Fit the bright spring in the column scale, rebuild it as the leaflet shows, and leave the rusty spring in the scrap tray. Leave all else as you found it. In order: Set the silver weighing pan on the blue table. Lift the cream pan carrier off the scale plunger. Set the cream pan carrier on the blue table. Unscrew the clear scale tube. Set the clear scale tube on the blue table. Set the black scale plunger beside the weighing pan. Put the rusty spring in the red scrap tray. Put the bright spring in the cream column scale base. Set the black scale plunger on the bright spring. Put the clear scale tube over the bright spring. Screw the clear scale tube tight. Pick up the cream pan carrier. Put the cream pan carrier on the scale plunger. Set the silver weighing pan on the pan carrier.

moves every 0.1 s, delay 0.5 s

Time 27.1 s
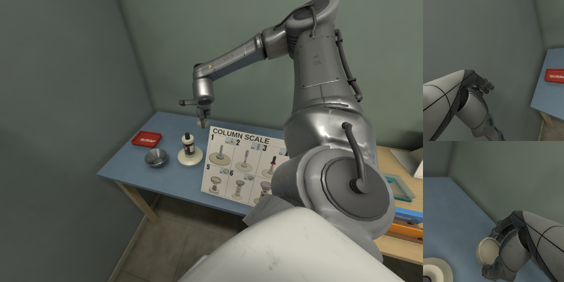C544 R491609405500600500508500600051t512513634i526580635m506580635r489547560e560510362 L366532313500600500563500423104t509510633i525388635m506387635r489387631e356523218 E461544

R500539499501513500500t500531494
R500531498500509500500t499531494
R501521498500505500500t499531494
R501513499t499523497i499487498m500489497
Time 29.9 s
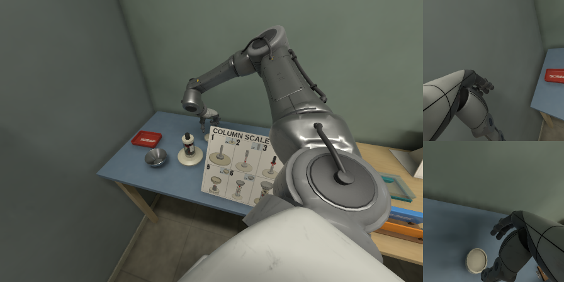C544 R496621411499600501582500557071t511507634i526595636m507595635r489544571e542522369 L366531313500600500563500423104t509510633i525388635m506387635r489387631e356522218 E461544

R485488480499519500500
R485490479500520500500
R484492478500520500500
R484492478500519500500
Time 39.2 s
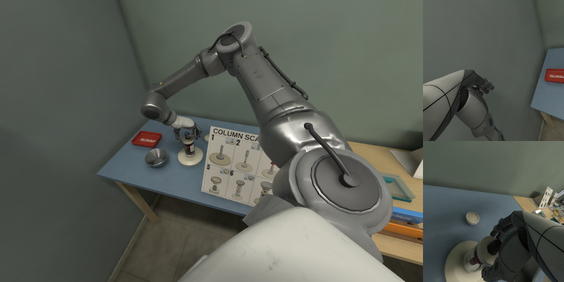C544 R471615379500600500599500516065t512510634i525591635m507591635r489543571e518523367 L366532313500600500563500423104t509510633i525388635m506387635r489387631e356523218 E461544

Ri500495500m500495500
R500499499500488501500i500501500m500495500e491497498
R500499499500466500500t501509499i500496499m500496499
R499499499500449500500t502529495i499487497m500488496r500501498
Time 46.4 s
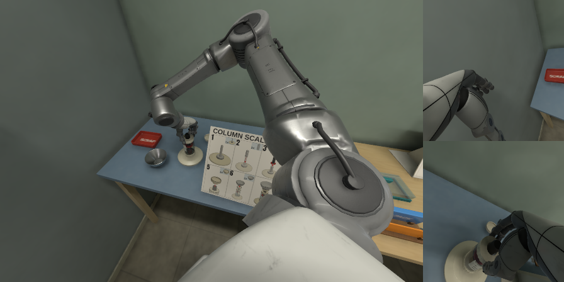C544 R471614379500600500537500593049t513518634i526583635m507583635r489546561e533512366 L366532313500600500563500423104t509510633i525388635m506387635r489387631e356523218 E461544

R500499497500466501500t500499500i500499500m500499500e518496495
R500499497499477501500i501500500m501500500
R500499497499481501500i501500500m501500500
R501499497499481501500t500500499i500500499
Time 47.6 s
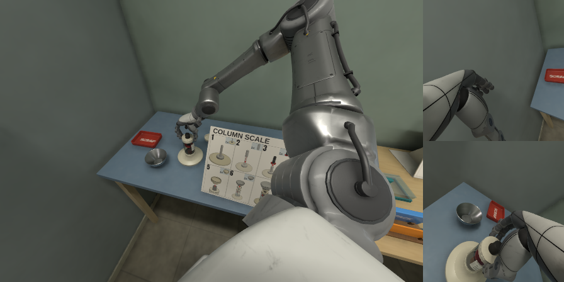C544 R470613379500600500407500538059t513513634i526588636m507588635r489546561e560508362 L366532313500600500563500423104t509510633i525388635m506387635r489387631e356522218 E461544

R499498499500523500500r500500501
R499498499500523499500m500499500
R500498499501530499500
R500499499501543499500e470505508
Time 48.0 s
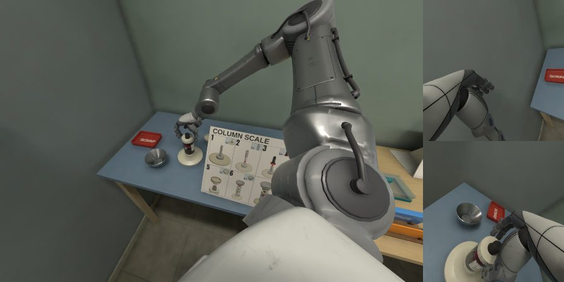C544 R471614379500600500410500543067t512510634i526593635m507593635r489543570e560508362 L366532313500600500563500423104t509510633i525388635m506387635r489387631e356523218 E461544

R500499499501553500500
R499499499501557499500e444503507
R499499499500558499500
R499499498500558498500
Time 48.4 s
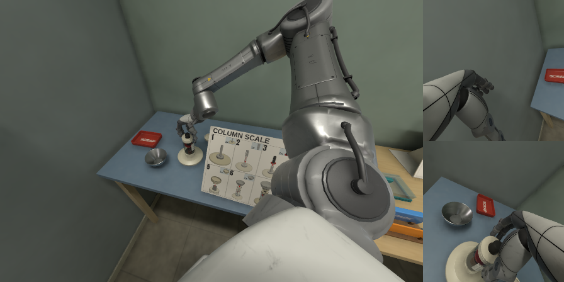C544 R471613379500600499428500569065t512510634i526591636m507591635r489543571e557509363 L366531313500600500563500423104t509510633i525388635m506387635r489387631e356522218 E461544

R501500498500558498500
R501500498500558498500e456516501
R501500498500559499500
R500499498499558499500
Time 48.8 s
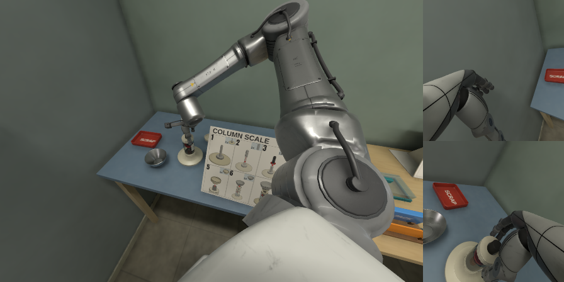C544 R470613379498600499494501600065t512510634i526591636m507591636r489543571e539511366 L366532313500600500563500423104t509510633i525388635m506387635r489387631e356523218 E461544

R501499498499558499500
R501500499499558499500
R501500499499558500500t501504501i500497500m500497500
R501500499499558500500t501506501i500495500m500495500e500522504
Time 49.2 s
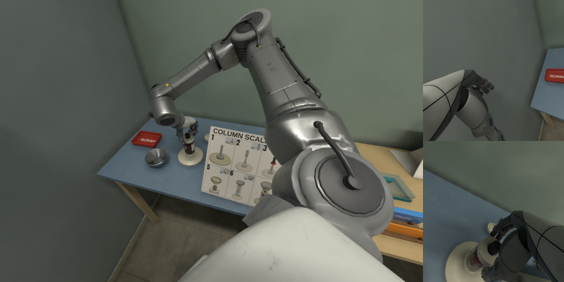C544 R471614379499600500569501572065t512510634i526591636m507591636r489543571e523517366 L366532313500600500563500423104t509510633i525388635m506387635r489387631e356522218 E461544

R501499499499548500500t501505500i500495500m500495500
R501499499499527500500t501504500i500495500m500495500
Rt500499500i500495500m500495500
R501499498500502501500i500495500m500494500
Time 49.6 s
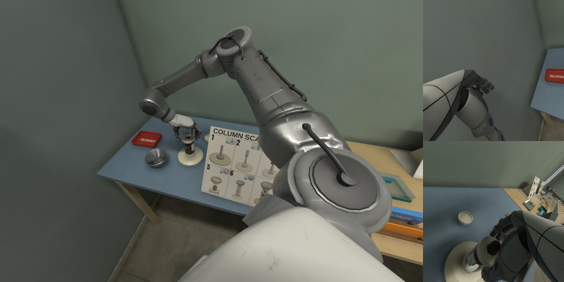C544 R471614379500600500600500498065t512510634i526591636m507591636r489543571e519526368 L366532313500600500563500423104t509510633i525388635m506387635r489387631e356523218 E461544

R500499498500491501500t501516498i499493499m500493498r500500499
R500499499500469500500t503536492i498485497m499486495r500500497
R500498499500450500500t506551482i498477494m499478492
R500498499500442500500t505549482r500500497
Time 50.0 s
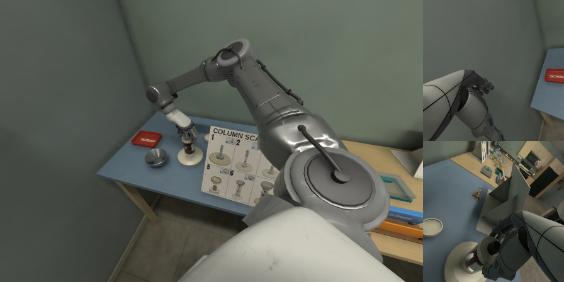C544 R471613379500600500585500447054t513515634i526585636m507585636r489543571e521530369 L366531313500600500563500423104t509510633i525388635m506387635r489387631e356522218 E461544

R501497498501441500500t506550482i497474494m500476492r500500497e499477495
R501497499501441500500t505549482i497473493m500475491r500500497
R501498499500441500500t505549482r500500497
R501498499500441500500t505549481r500501497
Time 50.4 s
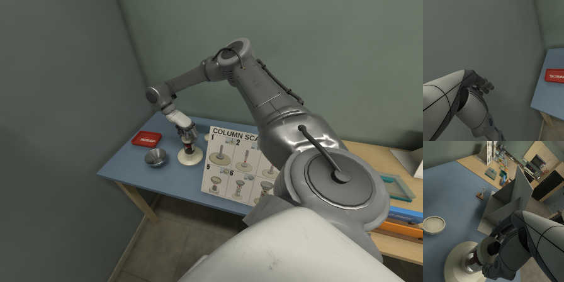C544 R471613379499600500596500471050t513516634i526583635m506582635r489543569e519527368 L366531313500600500563500423104t509510633i525388635m506387635r489387631e356522218 E461544

R501497499501441500500t505549481r500501497e527481497
R500497499501441500500t505549482
R500497499500442500500t505549482r500501498
R500497499500442501500t505549482
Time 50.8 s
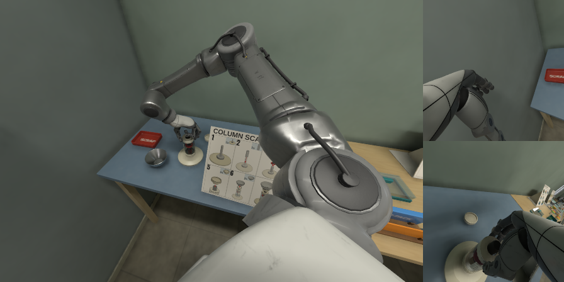C544 R471614379499600500586501552049t513518634i527583635m506583635r489543565e523518367 L366532313500600500563500423104t509510633i525388635m506387635r489387631e356523218 E461544

R500497498500442501500t505549482r500502499e552495495
R501497498500441501500t505549481
R500497498500448501500t505549482
R500497497500462501500t505549482i496473493e521497495
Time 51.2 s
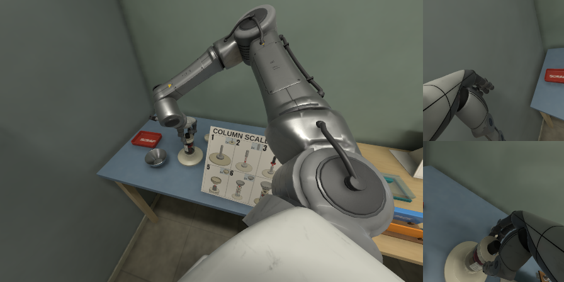C544 R471613379500600500519500598049t513518634i527583635m506583635r489544562e537511366 L366532313500600500563500423104t509510633i525388635m506387635r489387631e356522218 E461544

R500497497499474501500t505549482e504490495
R501498498499479501500t505549482
R501499499499480501500t505549482
R501499500499480501500t505549482e506506501
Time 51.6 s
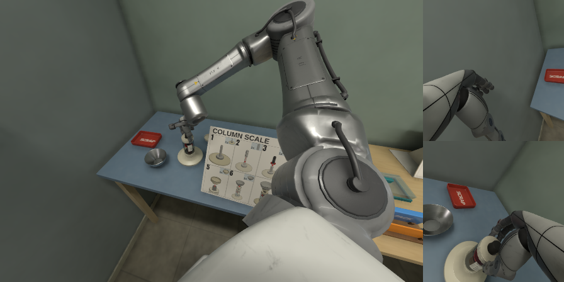C544 R470613379501600500440501580049t513518634i527583635m506583635r489546561e557510363 L366532313500600500563500423104t509510633i525388635m506387635r489387631e356522218 E461544

R500497501500487501500t505549482e510513503
R500496501t505549482
Rt505549482
Rt505549482i496473493
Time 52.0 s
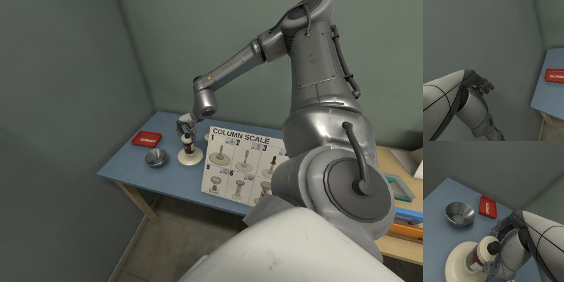C544 R471612379500600500414500551049t513518634i527583635m506583635r489546561e559506361 L366532313500600500563500423104t509510633i525388635m506387635r489387631e356522218 E461544

R500499498t505549482
Rt505549482m500475492
R501498498t505549482
R501489498t505549482e508505500
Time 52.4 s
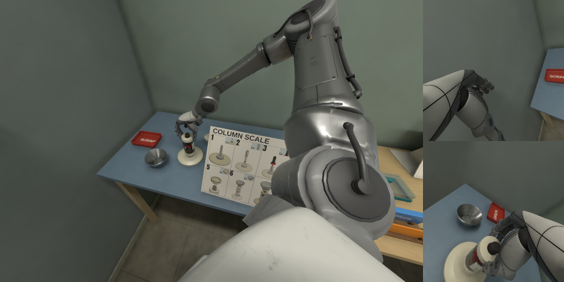C544 R470612379500600500407500537049t513518634i527583635m506583635r489546561e562509361 L366532313500600500563500423104t509510633i525388635m506387635r489387631e356523218 E461544

R500477498t505549482m499475491e516507498
R500462499t505549482e523507495
R501451498t505549482
R501445498t505549482
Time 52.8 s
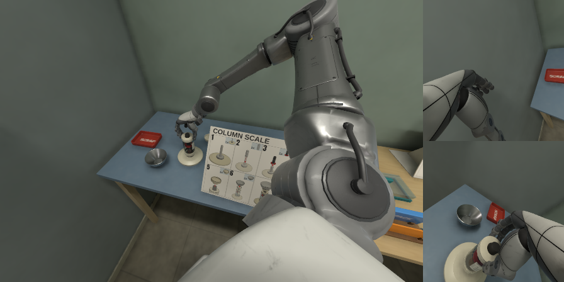C544 R471612379500600500407500538049t513518634i527583635m507583635r489546561e563509361 L366532313500600500563500423104t509510633i525388635m506387635r489387631e356523218 E461544

R500443498t505549482e514495492
R499442499500503500500t505549482e511495493
R499445501500506500500t505549482e505491493
R499457513499510500500t505549482e497489496
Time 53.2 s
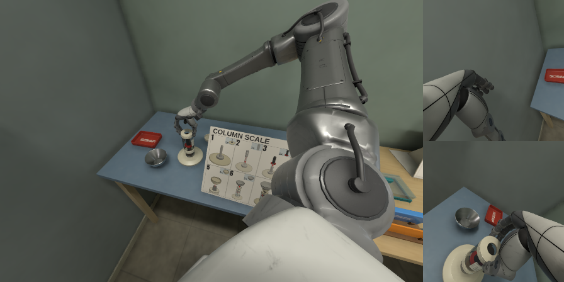C544 R471601379500600500407499538049t513518634i527583635m507583635r489546561e572510359 L366532313500600500563500423104t509510633i525388635m506387635r489387631e356523218 E461544

R499473527499514500500t505549482
R498500537500517499500t505549482
R498523540501518499500t505549482
R498537540501518500500t505549482
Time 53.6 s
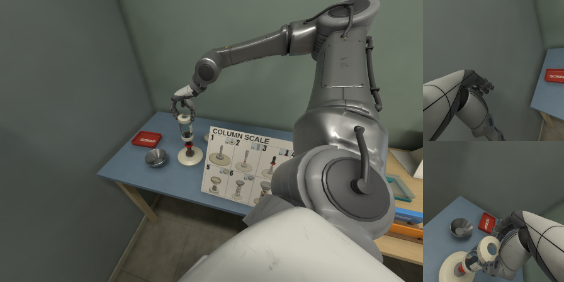C544 R471578379499600500408499540049t513518634i527583635m507583635r489546561e578507355 L366532313500600500563500423104t509510633i525388635m506387635r489387631e356523218 E461544

R498540539501517500500t505549482
R499540538501517500500t505549482e470506513
R499539538501517500500t505549482
R499539537501518500500t505549482
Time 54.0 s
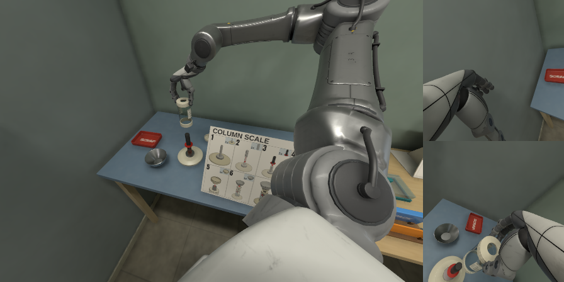C544 R470571391500600499418500558049t513518634i527583635m507583635r489546561e573505356 L366532313500600500563500423104t509510633i525388635m506387635r489387631e356523218 E461544

R498541536502518500500t505549482
R498545531502517500500t505549482
R499548524501516500500t505549482
R500543514501514500500t505549482
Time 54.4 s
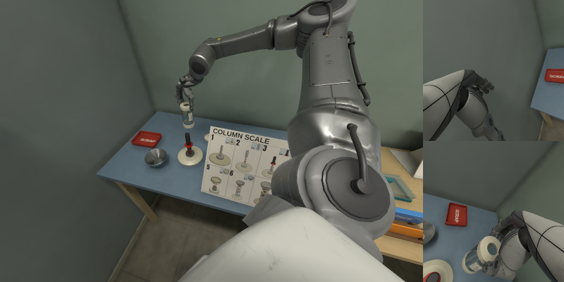C544 R470588407500600499435501576049t513518634i527583635m507583635r489546561e562508361 L366532313500600500563500423104t509510633i525388635m506387635r489387631e356523218 E461544

R500535506502510500500t505549482
R500524501502505500500t505549482
R500516499t503540488i497478495m500480494e486508503
R501508498t501516498i498491499m500492499
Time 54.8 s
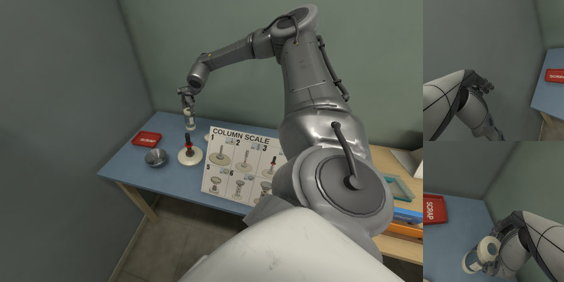C544 R469605422500600499455501590049t513518634i527583635m507583635r489546561e549516366 L366532313500600500563500423104t509510633i525388635m506387635r489387631e356522218 E461544

R501503498t500499500i500501500m499500500
Rm500501500
Ri500501500
Rt500501500i500501500m500501500
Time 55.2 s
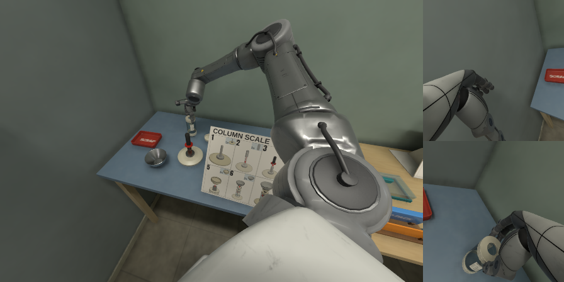C544 R469619425500600499467501594049t513518634i527583635m507583635r489546561e543520368 L366532313500600500563500423104t509510633i525388635m506387635r489387631e356522218 E461544

Rt500499500i500502500m500502500
Rt499495500i500506500m500506500r500499503
Rt499492499i499509499m500508499r500499506
Rt499492500i499510500m500510500r500499506
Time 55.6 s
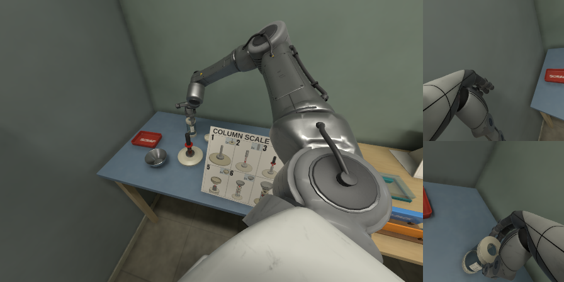C544 R469620425500600500467500594054t513515634i527585636m507585636r489546561e542520368 L366532313500600500563500423104t509510633i525388635m506387635r489387631e356523218 E461544

Rt499496500i499506500m500506500r500499506
R500492499i500501500m500502500r500498505
R500482499t500501500i499500500
R500468497t501504500i500497500m500496500
R501456494500499500500t501507500i500493500m500493500
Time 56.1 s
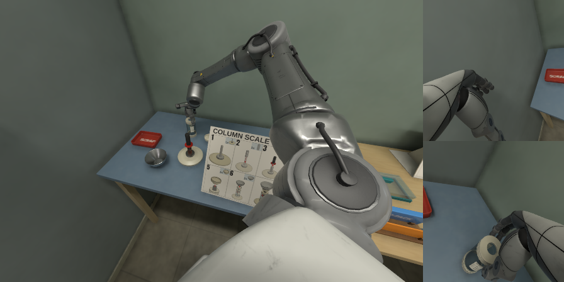C544 R469621425500600500467500594067t512509634i526593635m507592635r489545565e542520368 L366532313500600500563500423104t509510633i525388635m506387635r489387631e356523218 E461544

R501455484500497500500t502510500i500490500m500490500
R502461471500497500500t502511500i500490500m500490500
R502475459500497500500t502510500i500490500m500489500e512479490
R502489451t500502500i500495500m500495500
